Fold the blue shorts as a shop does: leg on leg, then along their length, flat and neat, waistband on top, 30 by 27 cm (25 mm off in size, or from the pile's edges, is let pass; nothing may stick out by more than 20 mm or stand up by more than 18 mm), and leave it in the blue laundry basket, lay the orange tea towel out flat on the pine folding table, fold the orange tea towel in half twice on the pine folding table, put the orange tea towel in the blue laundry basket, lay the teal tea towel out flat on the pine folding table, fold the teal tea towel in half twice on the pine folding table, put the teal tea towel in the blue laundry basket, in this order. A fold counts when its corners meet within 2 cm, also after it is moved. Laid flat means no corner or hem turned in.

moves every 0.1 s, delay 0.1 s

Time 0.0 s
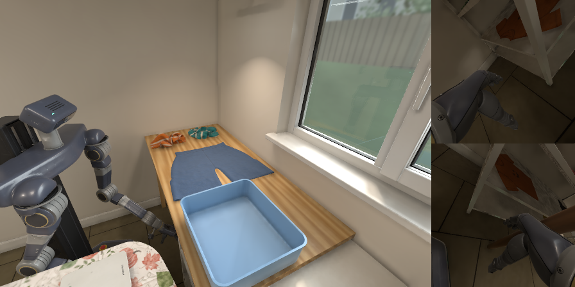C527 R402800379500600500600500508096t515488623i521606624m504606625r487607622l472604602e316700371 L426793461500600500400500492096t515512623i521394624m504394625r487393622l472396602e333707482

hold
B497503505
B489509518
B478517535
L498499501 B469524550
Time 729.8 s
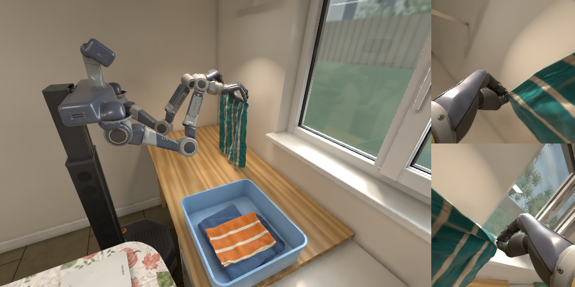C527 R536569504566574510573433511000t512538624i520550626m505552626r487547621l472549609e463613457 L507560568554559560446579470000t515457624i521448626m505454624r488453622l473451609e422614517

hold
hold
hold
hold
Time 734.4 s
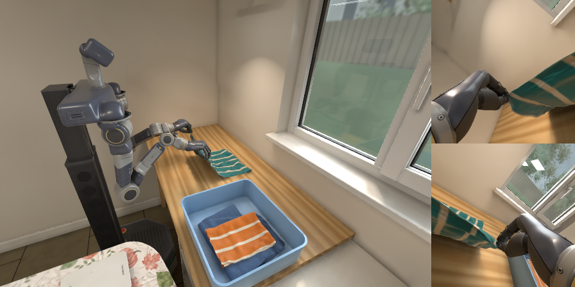C527 R485642481546588509586453518000t512538624i520550626m505552626r487547621l472549609e393657429 L456633545544571555435568465000t515457624i522447626m505454624r488453622l473451609e353657528

hold
hold
hold
hold
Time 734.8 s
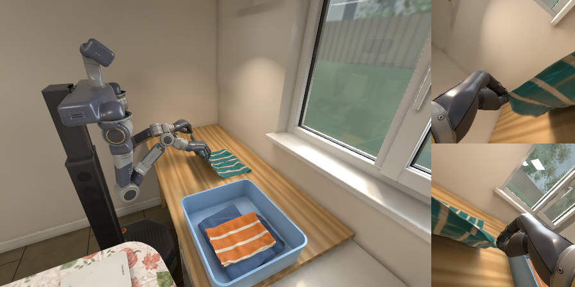C527 R486642481546588509587453518000t512538624i520550626m505552626r487547621l472549609e394657429 L457634546543571555435567465000t515457624i522447626m505454624r488453622l473451609e354657528

hold
hold
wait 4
R491509496500499501500 L490508496499500501500
R483518491500499502500 L481518492
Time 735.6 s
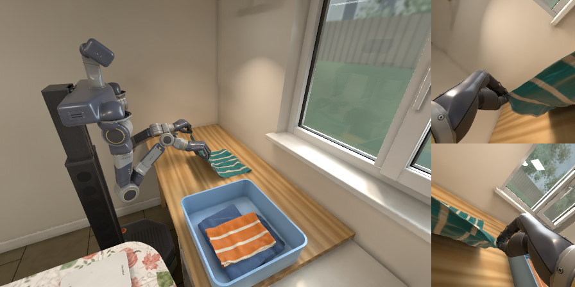C527 R485643481546588509587453518000t512538624i520550626m505552626r487547621l472549609e391657428 L456634545543571555435567464000t515457624i522447626m505454624r488453622l473451609e352657529

R479521489499499503500 L478521490499500502500
R479521490499499503500 L478520490499500502500
R481521491499499503500 L479521490499500502500
R482520491499499503500e466488495 L480521491499500502500
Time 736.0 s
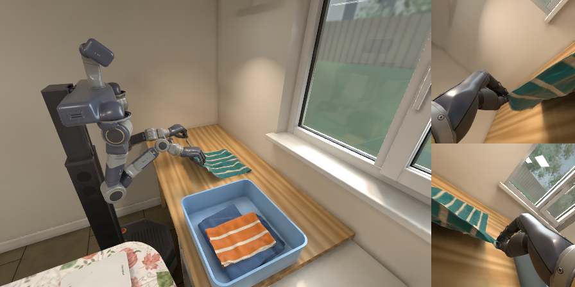C527 R477651478542590509588457519000t512538624i520550626m505552626r487547621l472549609e378654426 L448642541542573554433565464000t515457624i522447626m505454624r488453622l473451609e344656534

R482519491499499503500 L480521491499500502500
R481519491499499503500 L479521490499500502500
R482519491499498503500 L479521490498500503500e490495516
R483518490499498504500 L480520491498499503500
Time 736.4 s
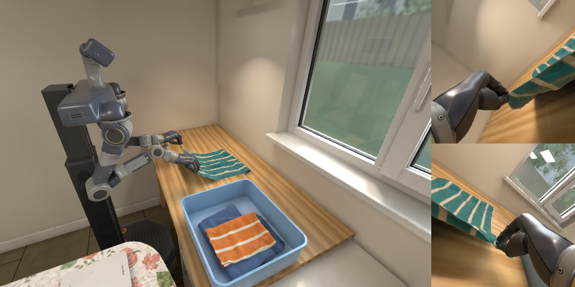C527 R468661474537592509590462522000t512538624i520550626m505552626r487547621l472549609e361647422 L438653537540575553431562463000t515456624i522447626m505454624r488453622l473451609e336653543

R483518491499499504500 L480520491498499503500
R483518491499498504500 L480520490498500503500
R484518491498498505500 L479520490498500503500
R484517492498498505500 L479521490498500504500
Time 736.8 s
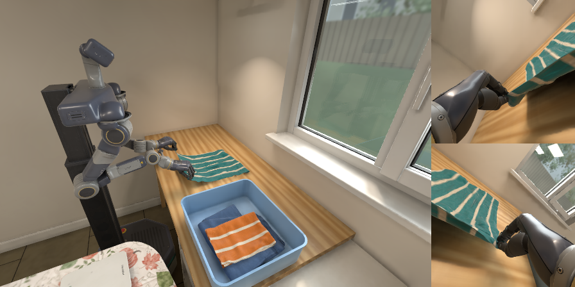C527 R461669470531595508591468525000t512538624i520550626m505552626r487547621l472549609e354641419 L429662533536578551429558461000t515456624i522447626m505454624r488453622l473451609e333651548

R485515492499498505500 L480520490498500504500
R485514492499498506500 L480519490498500503500
R486513493498497506500 L479519490498500504500
R486512494497497506500 L478519490498500504500
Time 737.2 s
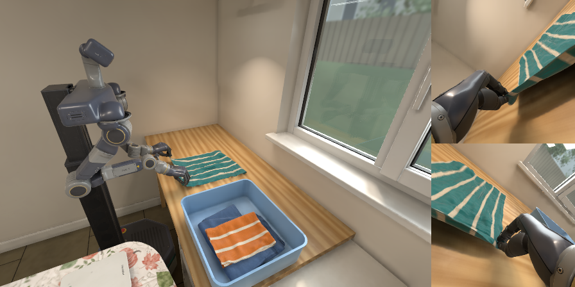C527 R454676467523597507593476528000t512538624i520550626m505552626r487547621l472549609e350637415 L420671529532581549426554460000t515456624i522447626m505454624r488453622l473451609e331649552

R487509493497497506500 L478519490498500505500
R488507493498497506500 L480517491497500505500
R492504496 L488510494
hold
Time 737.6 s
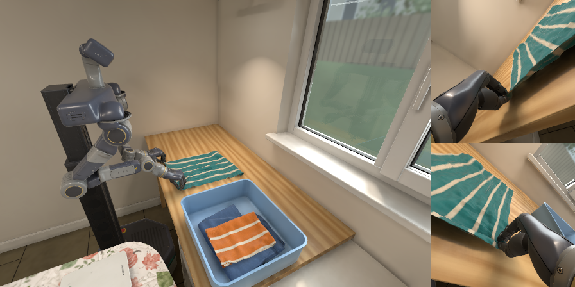C527 R448680464514599505593485533000t512538624i520551626m505552626r487547621l472549609e349635412 L411679525527585546423548458000t515456624i522447626m505454624r488453622l473451609e330648554

hold
L500500500
R501499500 L501499500
R503497501500501499500 L505494502501500499500
R505494502501501497500 L510488505501500498500
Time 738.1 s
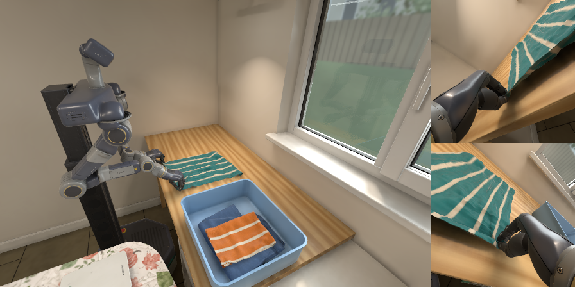C527 R448680464514599505593485533000t512538624i520551626m505552626r487547621l472549609e350635413 L411679524527585546423548458000t515456624i522447626m505454624r488453622l473451609e330649553

R507491503502502496500 L512485506501500497500
R508490504502502495500 L513483507502500497500e504501499
R509488505502502494500 L515481508502500497500
R510487505502502495500 L516480508502500496500
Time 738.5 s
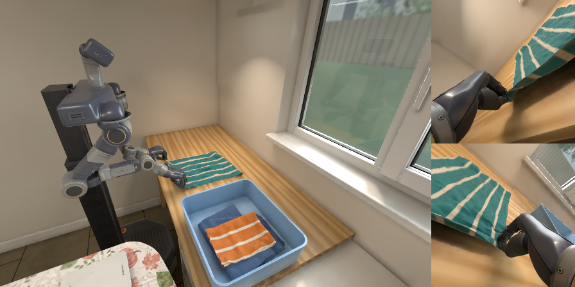C527 R451676466521598507593478530000t512538624i520551626m505552626r487547621l472549609e349636415 L417672527530582548425552459000t515456624i522447626m505454624r488453622l473451609e331649552

R511485505501502495500 L517479509502500496500
R512484506501502495500 L518478509502500497500
R513482507501502496500 L518477509502500497500
R515480507502502496500 L519476510502500497500
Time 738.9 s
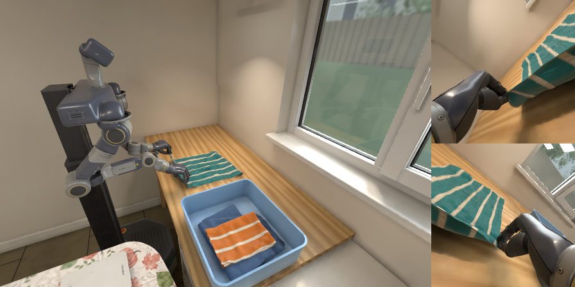C527 R457669468528596508592471526000t512538624i520551626m505552626r487547621l472549609e353640418 L425662531534580550428556460000t515456624i522447626m505454624r488453622l473451609e333651549

R516478508502502495500 L520475511502500497500
R516477509501502495500 L521474511502500497500
R517475509501502495500 L521473511502500496500
R518474510501502495500 L521472512502500496500
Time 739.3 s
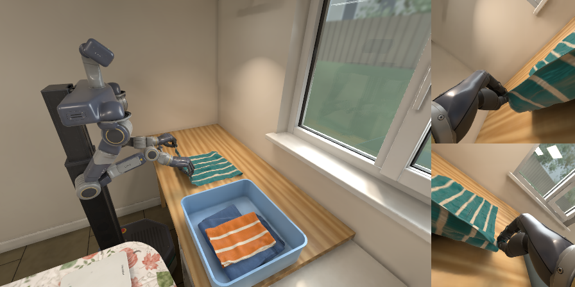C527 R464659472535593509591464523000t512538624i520550626m505552626r487547621l472549609e362646422 L434651536537577552430560462000t515456624i522447626m505454624r488453622l473451609e337654542

R520473511501502496500 L522470512501500497500
R521472511501501496500 L522469512501500497500
R521470511501501496500 L523469513502500497500
R521469512501501496500 L523469513502500497500
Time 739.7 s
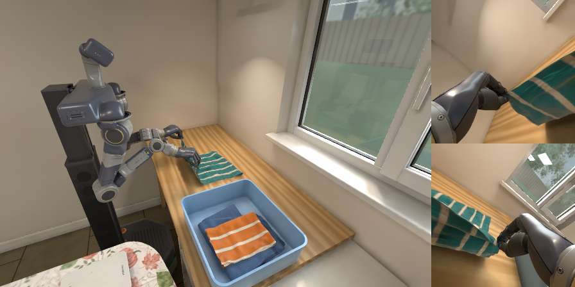C527 R474647477541591509588458520000t512538624i520550626m505552626r487547621l472549609e381655427 L445638541541574554433564463000t515456624i522447626m505454624r488453622l473451609e346657533

R522468512501501495500 L523468513501501497500
R523467512501501495500 L523467513501501497500
R523467513501501495500 L523466513502500497500
R522467513501501495500 L523467513502500497500
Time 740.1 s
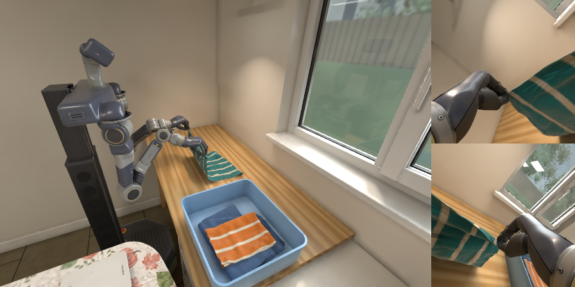C527 R485633483547588510586452518000t512538624i520550626m505552626r487547621l472549609e407657432 L456624547544571555435567464000t515456624i522447626m505454624r488453622l473451609e361657523

R522467513501501495500 L523467514502500497500
R523467513501501495500 L523466514502500496500e539490482
R523467513501501494500 L524466514502500496500
R523467513502501494500 L524466513502500496500
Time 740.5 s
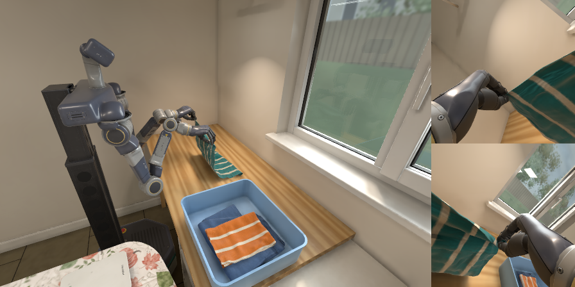C527 R496618488554584510582445516000t512538624i520550626m505552626r487547621l472549609e428651438 L467609553546568557438571466000t515457624i522447626m505454624r488453622l473451609e379652516

R523467514502501495500 L523466514502500496500
R523467514501501495500 L523467514502500496500
R523468513501501494500 L524467514502501496500
R523469514501500494500 L524467514502501496500
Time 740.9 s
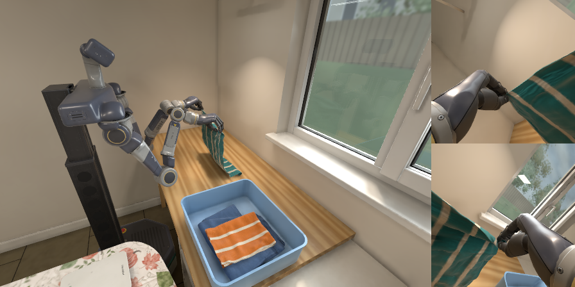C527 R507603494560579510578439513000t512538624i520550626m505552626r487547621l472549609e442642445 L478595559549564559442575468000t515457624i522447626m505454624r488453622l473451609e395644513

R523469513501500494500 L523468513502500496500
R523469513501501493500 L523468513503500495500
R522470513501501493500 L522468513503500495500
R522470513501500494500e518478507 L522468513502500495500
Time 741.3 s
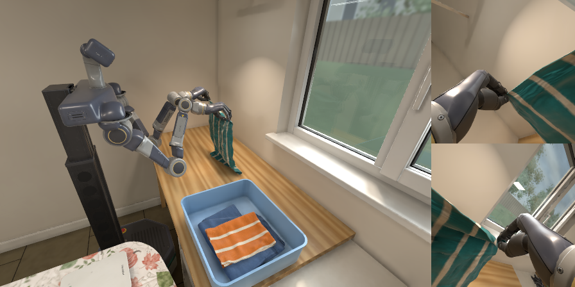C527 R518590500567573511572432512000t512538624i520550626m505552626r487547621l472549609e452633450 L489581565553559561446579471000t515457624i522447626m505454624r488453622l473451609e407635515

R522471513501500494500 L522470513502501495500
R523473512501501494500 L523472513503501495500
R523477513501501494500 L523475513503500496500
R523479513501500494500 L523477513502500496500
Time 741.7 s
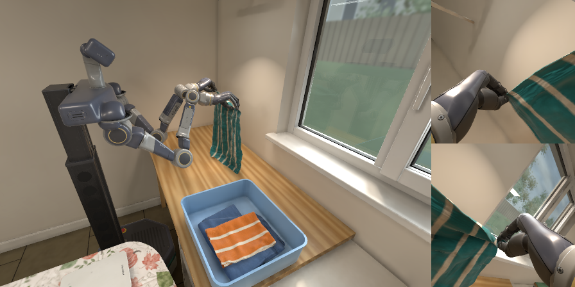C527 R528577506573568511567426510000t512538624i520550626m505552626r487547621l472549609e458623454 L500568570557553563451583473000t515457624i522447626m505454624r488453622l473451609e416625518

R523481513501500494500 L523479513502500495500
R523482513501500494500 L523480513502500495500
R524484513501500495500 L523482513503501495500
R524486513501500495500 L523484513503501495500
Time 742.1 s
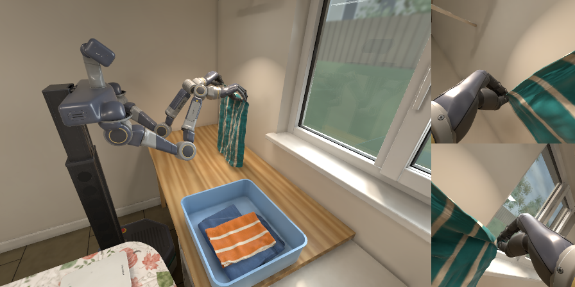C527 R538569511577562511562422509000t512538624i520550626m505552626r487547621l472549609e461618456 L509561576559549564456586475000t515457624i522447626m505454624r488453622l473451609e420619521

R523490513500499495500 L522489513502500496500e509483509
R522495512500499495500 L522493512502500496500e508484508
R521499511501500496500 L521496511502501496500
R519502510501500496500 L519499510502501497500
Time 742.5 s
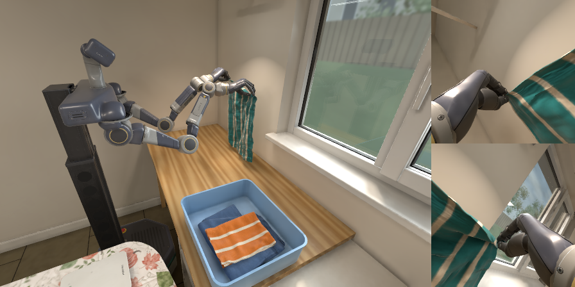C527 R550564517582557512556418508000t512538624i520550626m505552626r487547621l472549609e464610460 L521555582562542566461590479000t515457624i522447626m505454624r488453622l473451609e425610526

R518504509 L517502510501500497500
R516506509500500497500 L515504509501500498500
R509504505 L509502505
R502503501 L502501501
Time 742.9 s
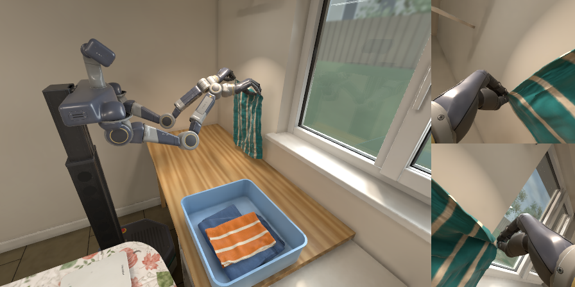C527 R557564521584553513553415507000t512538624i520550626m505552626r487547621l472549609e464607461 L528556585563540566464591480000t515457624i522447626m505454624r488453622l473451609e426607530

hold
hold
R499501499 L498499500500500499500
hold
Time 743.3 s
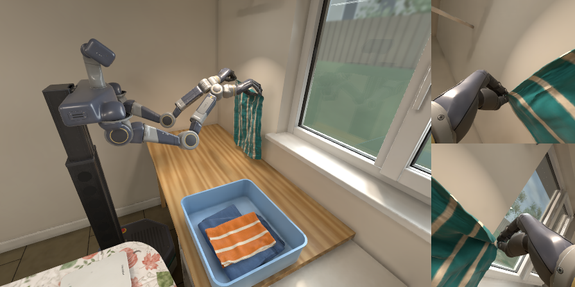C527 R558565521584553513552415507000t512538624i520550626m505552626r487547621l472549609e464607461 L529556585564539566464591481000t515457624i522447626m505454624r488453622l473451609e426607530

hold
hold
hold
hold
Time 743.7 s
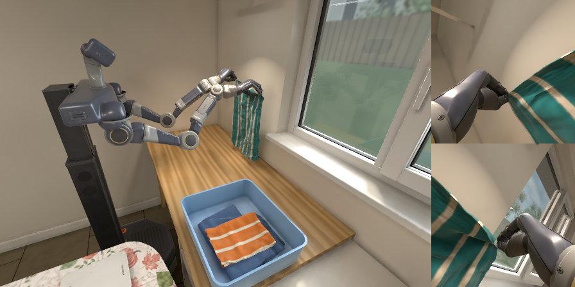C527 R558565522584553513552415508000t512538624i520550626m505552626r487547621l472549609e464608461 L529556586564539566465591480000t515457624i522447626m505454624r488453622l473451609e426607530

hold
hold
hold
hold
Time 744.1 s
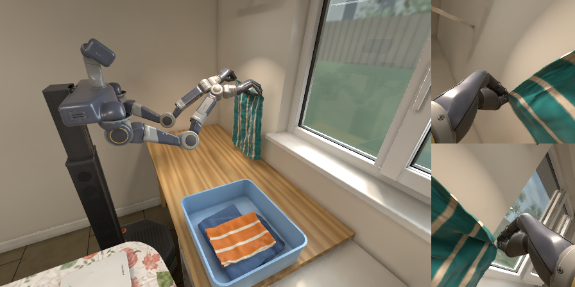C527 R558565522584553513552415508000t512538624i520550626m505552626r487547621l472549609e464608461 L529556586564539566465591480000t515457624i522447626m505454624r488453622l473451609e426607530

hold
L498499500
hold
hold
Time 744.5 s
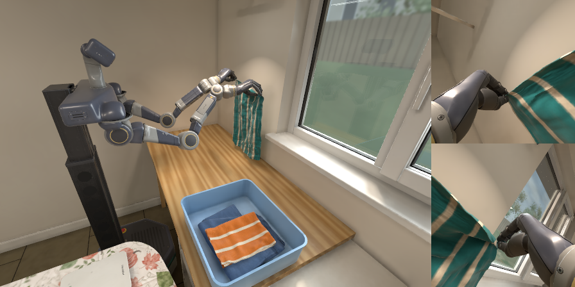C527 R558565522584553513552415508000t512538624i520550626m505552626r487547621l472549609e464608461 L529556586564539566465591480000t515457624i522447626m505454624r488453622l473451609e426607530

hold
hold
hold
hold
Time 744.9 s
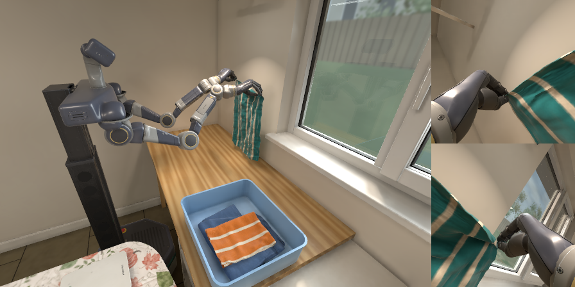C527 R558565522584553513552415508000t512538624i520550626m505552626r487547621l472549609e464608461 L529556586564539566465591480000t515457624i522447626m505454624r488453622l473451609e426607530

hold
hold
hold
hold
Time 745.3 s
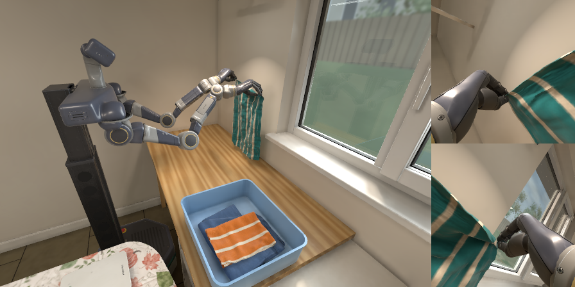C527 R558565522584553513552415508000t512538624i520550626m505552626r487547621l472549609e464608461 L529556586564539566465591480000t515457624i522447626m505454624r488453622l473451609e426607530

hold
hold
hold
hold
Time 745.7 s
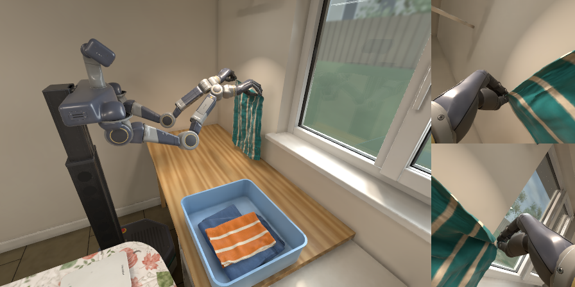C527 R558565522584553513552415508000t512538624i520550626m505552626r487547621l472549609e464608461 L529556586564539566465591480000t515457624i522447626m505454624r488453622l473451609e426607530

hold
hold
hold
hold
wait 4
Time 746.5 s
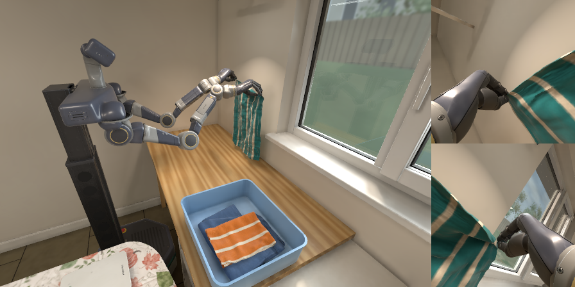C527 R558565522584553513552415508000t512538624i520550626m505552626r487547621l472549609e464608461 L529556586564539566465591480000t515457624i522447626m505454624r488453622l473451609e426607530

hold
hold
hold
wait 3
R482510491499500502500e498514491 L480510492499500502500
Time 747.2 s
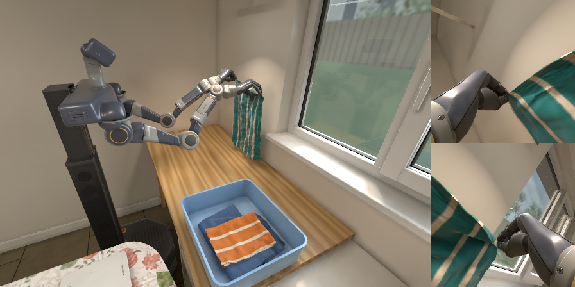C527 R558565522584553513552415508000t512538624i520550626m505552626r487547621l472549609e464608461 L529556586564539566465591480000t515457624i522447626m505454624r488453622l473451609e426607530

R464521482499500503500 L463521483498500503500
R458525478499500504500 L458525479498500503500
R459526478499500504500 L458525479498500504500
R460529481499500505500 L460529481498500504500
